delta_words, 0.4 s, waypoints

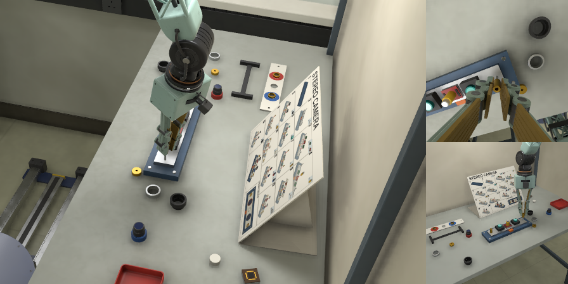R -49 958 1044, -15 98 13, -65 0 -76, 15. Base. Camera 1851, 5 67 74, 100 -8 0

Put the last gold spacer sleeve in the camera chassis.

R down 11 tipaway 0 close 15 B500500500
